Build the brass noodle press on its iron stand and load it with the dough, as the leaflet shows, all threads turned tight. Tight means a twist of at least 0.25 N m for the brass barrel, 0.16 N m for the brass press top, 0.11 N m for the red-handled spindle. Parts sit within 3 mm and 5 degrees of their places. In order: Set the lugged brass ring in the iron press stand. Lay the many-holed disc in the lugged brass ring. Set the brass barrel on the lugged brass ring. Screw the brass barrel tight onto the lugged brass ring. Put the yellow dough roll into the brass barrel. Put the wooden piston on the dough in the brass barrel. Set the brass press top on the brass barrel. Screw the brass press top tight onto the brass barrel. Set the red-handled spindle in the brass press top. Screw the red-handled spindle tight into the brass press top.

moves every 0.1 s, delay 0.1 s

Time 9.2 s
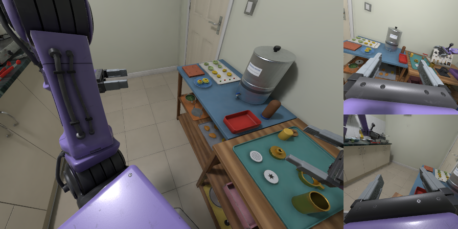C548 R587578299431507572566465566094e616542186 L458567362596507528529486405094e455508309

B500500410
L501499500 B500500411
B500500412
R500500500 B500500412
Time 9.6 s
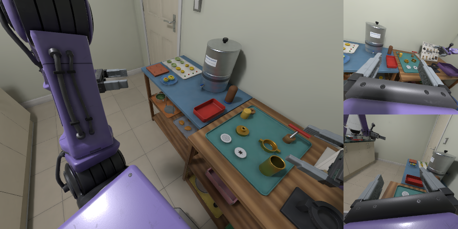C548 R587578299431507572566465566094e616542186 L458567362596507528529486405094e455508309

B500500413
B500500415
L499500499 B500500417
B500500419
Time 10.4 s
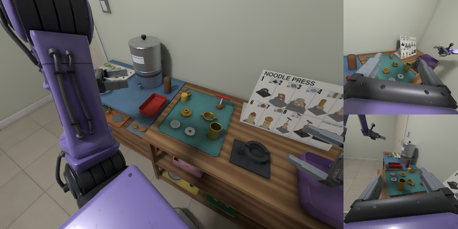C548 R587578299431507572566465566094e616542185 L458567362596507528529486405094e455508309

B500500436
L499500500 B500500439
B500500443
B500500448
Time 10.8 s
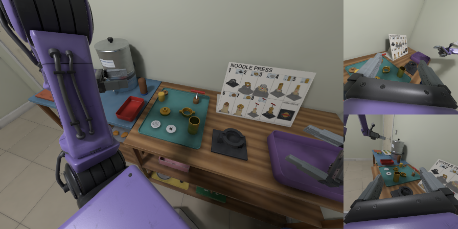C548 R587578299431507572566465566094e615542182 L458567362596507528529486405094e457508310

B500500453
B500500457
L499500500 B500500462
B500500467
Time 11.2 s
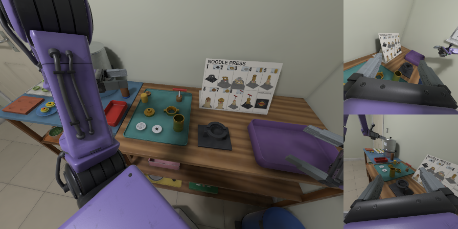C548 R587578299431507572566465566094e615542184 L458567362596507528529486405094e456508310

R499500501 B500500473
B500500478
L499500500 B500500483
B500500488
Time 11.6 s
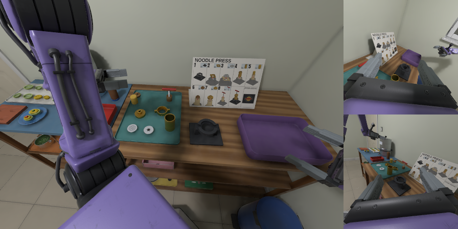C548 R587578299431507572566465566094e615542183 L458567362596507528529486405094e457508310

hold
L499500499
hold
hold
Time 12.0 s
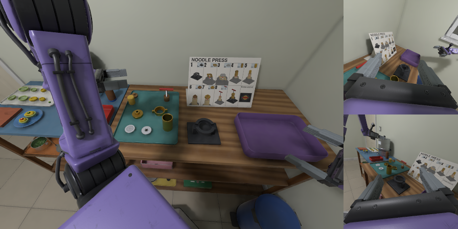C548 R587578299431507572566465566094e615542182 L458567362596507528529486405094e457508310

L500500500
R500500500
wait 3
L502503502499501499500
L506509506496502498500
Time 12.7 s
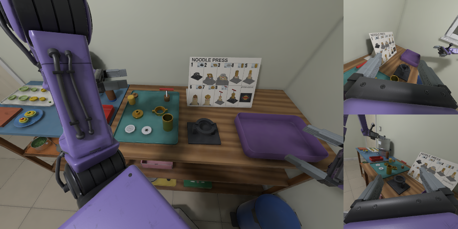C548 R587578299431507572566465566094e615542182 L458567362596507528529486405094e457508310

L513519512491504496500e487508513
L522531518486507493500e480513520
L533542523483509492500e471520526
L544551525481511491500e466527532
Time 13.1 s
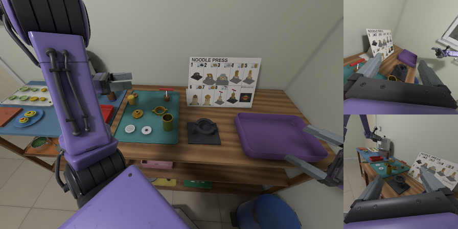C548 R587578299431507572566465566094e615542182 L462573365597504522523476406094e454510314

L556556525481512491500e463534535
L566557523483513492500e460541535
L573552521487513493500e459547533
L577543519492512494500e459551530
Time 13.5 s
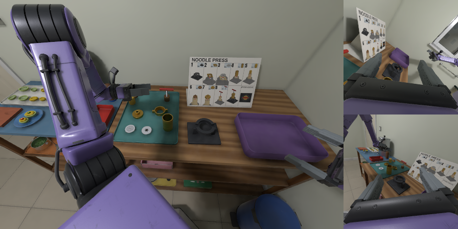C548 R587578299431507572566465566094e615542182 L479590373600497509507456410094e443520324

L576532520498509495500e461552525
L570519522503505496500e464552520
L561508525507501497500e468549514
L549499527509497497500e473544509
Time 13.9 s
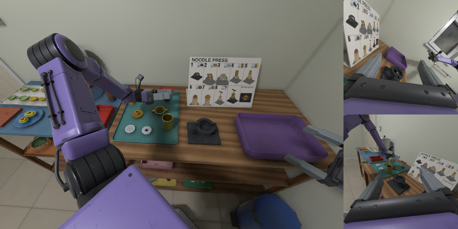C548 R587578299431507572566465566094e615542182 L502600379600491498494453412094e430536333

L537494527509495498500e478539506
L525492524508494498500e484529503
L515493518506495499500e489519501
L508495511e494510500
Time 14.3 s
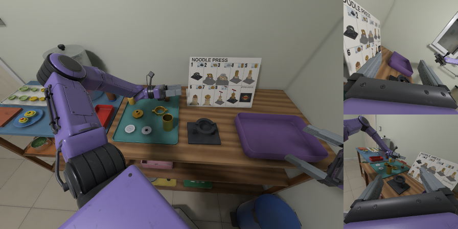C548 R587578299431507572566465566094e615542182 L513599387599488501496462408094e423549335

hold
hold
L500499501
hold
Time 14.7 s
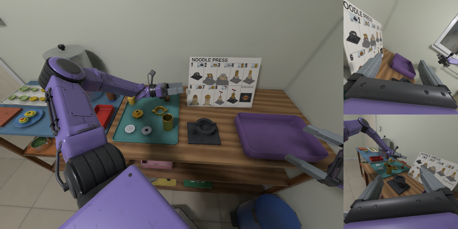C548 R587578299431507572566465566094e615542182 L515598389599488503498464407094e421551335

hold
L500500500
L502501500
L506503501500498500500
L511505502499496501500e498508502
L516507504498494501500e497512502
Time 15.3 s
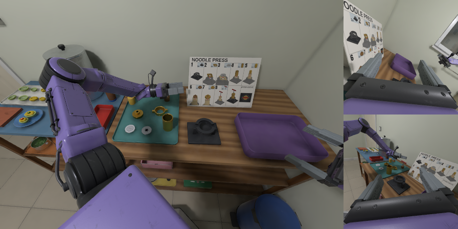C548 R587578299431507572566465566094e615542182 L515598389599488504499464407094e421551336

L521510504497493502500e495516502
L524512505497491503500e495518502
L526514506497489505500e494521502
L527515506497488507500e493524501
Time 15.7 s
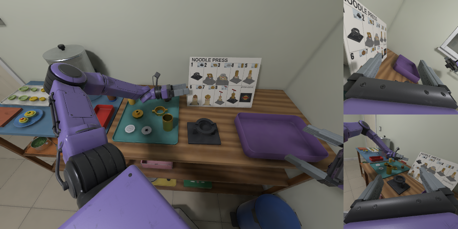C548 R587578299431507572566465566094e615542182 L522601391599490512507461408094e420556336

L526516506497487509500e489527498
L522516506497486511500e489528497
L517516507497486513500e487529495
L510515507497486516500e485530493
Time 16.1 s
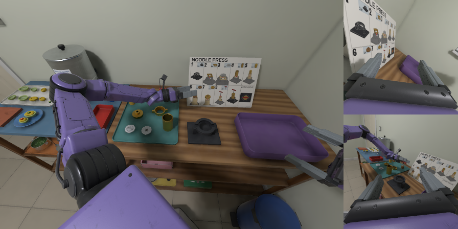C548 R587578299431507572566465566094e615542182 L529605392597497524521459411094e418563336

L502514506497487518500e483530489
L492513506498488521500e481532485
L482512506498488523500e479529483
L473510506498489524500e480527481
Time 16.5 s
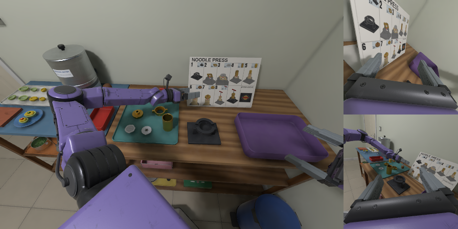C548 R587578299431507572566465566094e615542182 L530610394591518538542463417094e413573333

L462509505497489525500e480524478
L453508502497491526500e477520474
L446506500497492526500e478516473
L442504497496493526500e479512473
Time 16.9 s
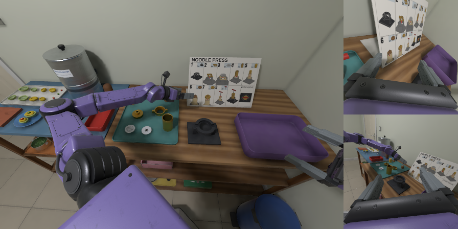C548 R587578299431507572566465566094e615542182 L519613396578541547559475424094e407581327

L439503494495494525500e481510473
L439502491495495523500e482507473
L441501489495495521500
L445499488495496519500
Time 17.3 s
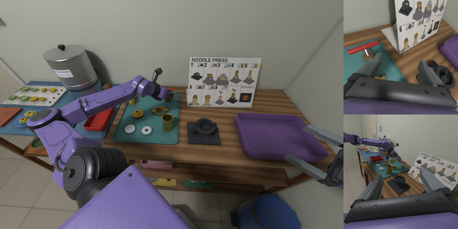C548 R587578299431507572566465566094e615542182 L503614395564559549568487428094e400585318

L452498487495496517500
L459498488495497515500
L467498489495497511500
L476499492496498508500
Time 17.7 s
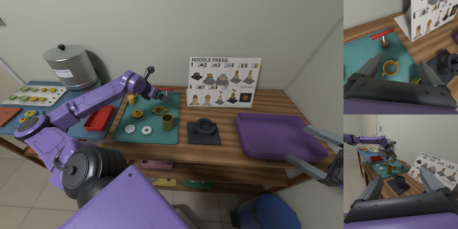C548 R587578299431507572566465566094e615542182 L486614390548573548573498431094e396586311

L486499495
L493499497
hold
L499500499500500501500
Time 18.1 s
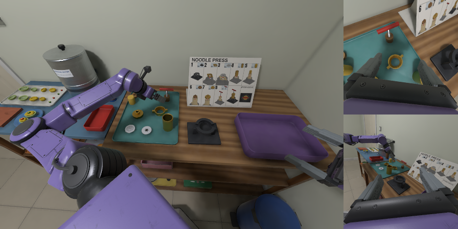C548 R587578299431507572566465566094e615542182 L481613389543577547574500432094e395586309

L500500500
hold
hold
L500510502
L500521504
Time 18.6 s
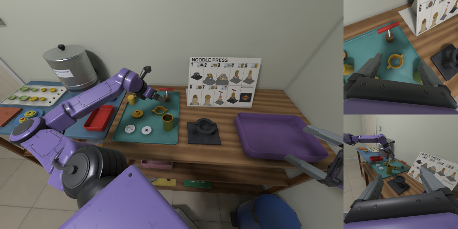C548 R587578299431507572566465566094e615542182 L481613389543577547574500432094e395586309

L501536507
L501546510
L502552511
L502553511
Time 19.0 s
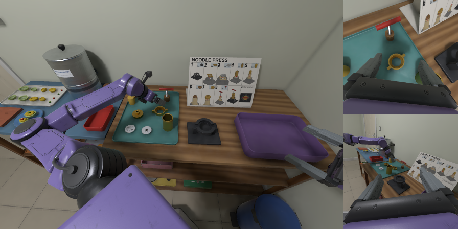C548 R587578299431507572566465566094e615542182 L481622390543577547574500432094e395586309

L503549510
L505543509
L505535508
L505527506
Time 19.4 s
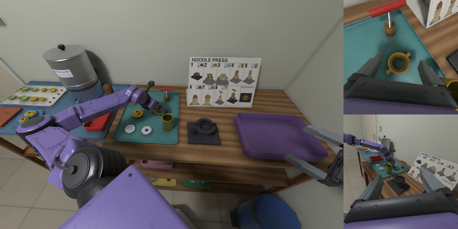C548 R587578299431507572566465566094e615542182 L482637394543577547574500432094e397586312

L504518504
hold
hold
hold
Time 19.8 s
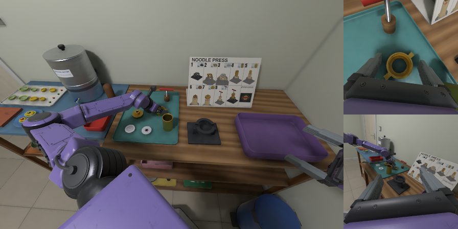C548 R587578299431507572566465566094e615542182 L484644395543577547574500432094e398585315

hold
L500499500500500500492
hold
L500500500500500500492
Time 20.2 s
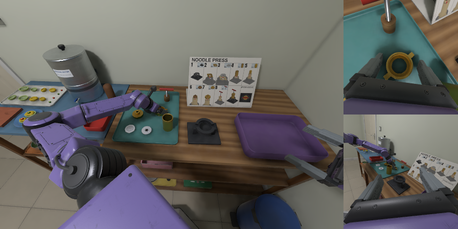C548 R587578299431507572566465566094e615542182 L484645396543577547574500432086e399585315

hold
L500500500500500500492
hold
L500499500500500500492
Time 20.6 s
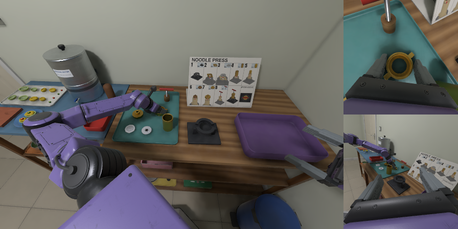C548 R587578299431507572566465566094e615542182 L484645396543577547574500432070e399585315

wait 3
L500500500500500500492
L500498500
L501489499
L504477498
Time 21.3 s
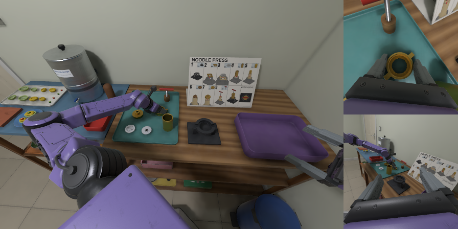C548 R587578299431507572566465566094e615542182 L484645396543577547574500432068e399585315

L517464495500501500500
L534457490500502500500
L553459483500504500500
L568465477500505500500
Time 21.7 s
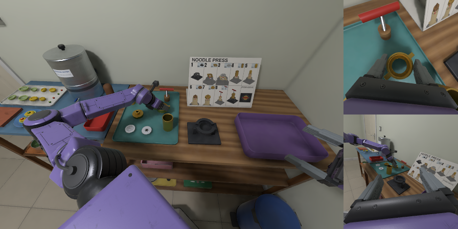C548 R587578299431507572566465566094e615542182 L490634394543577546573500432068e399584316

L575472470500505500500
L577475464500505500500
L575477457500505500500
L573478452500506499500
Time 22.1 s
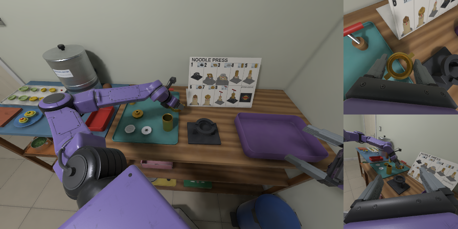C548 R587578299431507572566465566094e615542182 L512626385545578544570500428068e408577328

L569480446500506499500e549470533
L565483443500506499500
L559490441500505500500
L551497445500505500500
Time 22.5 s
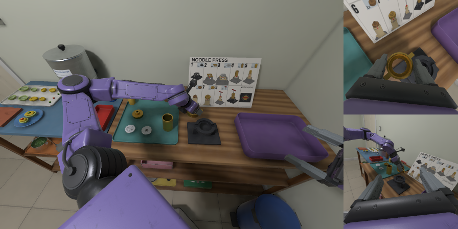C548 R587578299431507572566465566094e615542182 L533620370548578541565500424068e422567339

L536509458
L522517474
L510516487
L503511495
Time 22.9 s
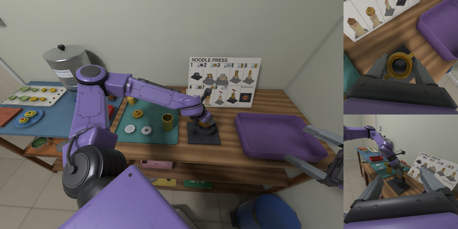C548 R587578299431507572566465566094e614542182 L545623357549578540563500422068e435561345

hold
hold
hold
hold
L501501498
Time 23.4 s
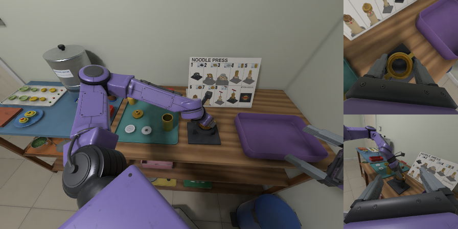C548 R587578299431507572566465566094e615542182 L545624357549578539562500422068e437562346

L502503497500499500500
L502504497
L501505498
L500504499
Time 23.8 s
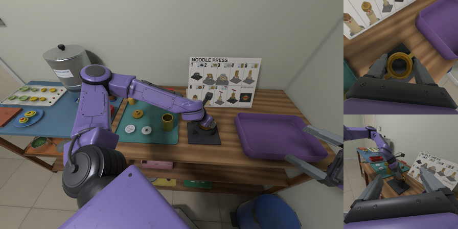C548 R587578299431507572566465566094e615542182 L546626356549578540563500422068e438562346

L499504500
L499504500
L500506500
L500508500
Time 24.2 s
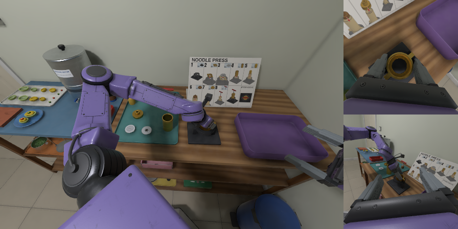C548 R587578299431507572566465566094e615542182 L546627356549578540563500422068e439562346

L500509500
L500507499
hold
hold
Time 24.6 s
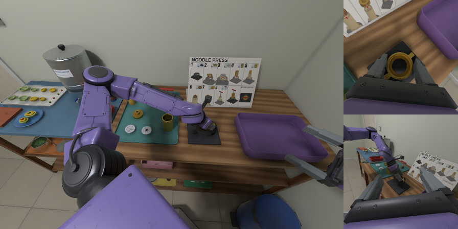C548 R587578299431507572566465566094e615542182 L546630356549578540563500422068e439563347

hold
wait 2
L500500500500500500516
hold
hold
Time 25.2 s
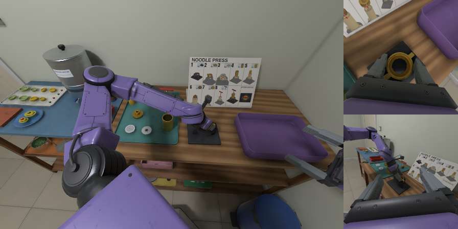C548 R587578299431507572566465566094e615542182 L546630356549578540563500422076e440563347

hold
hold
hold
L499490500
L497480501500498500500
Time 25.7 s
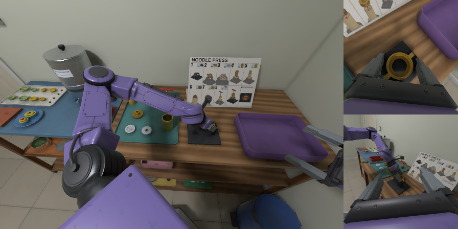C548 R587578299431507572566465566094e615542182 L546630356549578540563500422084e440563347

L487468507500492500500
L473463515499483500500
L454468526499472500500
L437477535498462500492
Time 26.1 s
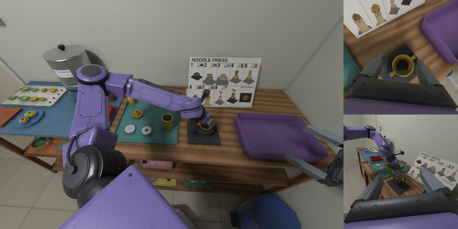C548 R587578299431507572566465566094e615542182 L541621359545578544570500429084e436561345

L425485540498455501500
L419489541497451501496
L415492537497449501500
L412495531497447501500
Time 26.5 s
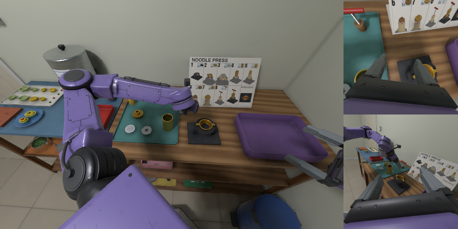C548 R587578299431507572566465566094e615542182 L519615370521579557594499467072e426563341

L409499521498446501500
L407503510498445501500
L408507497498445500500
L409511486498445500500
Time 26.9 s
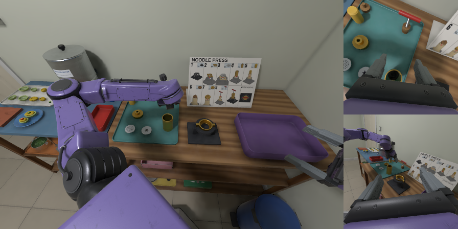C548 R587578299431507572566465566094e615542182 L492615377488581558598499522072e416568336

L412515475498447499500
L414517468498448499500
L417520464497449499500e468523461
L421522463497451499500e468510458
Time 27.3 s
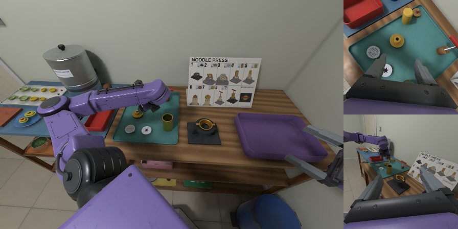C548 R587578299431507572566465566094e615542182 L468618371464582544576498565072e406579327

L434532469498459500500e473503462
L449540477499469501500e480504469
L468543486500481501500e490508480
L483539492
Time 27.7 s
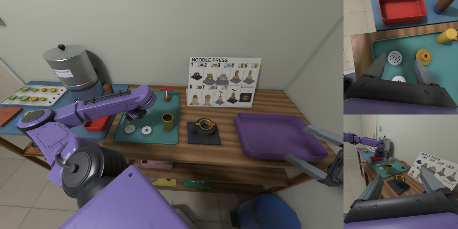C548 R587578299431507572566465566094e615542182 L447627362450584522540499592072e398583315

L493527496
L498515498500498500500
hold
hold
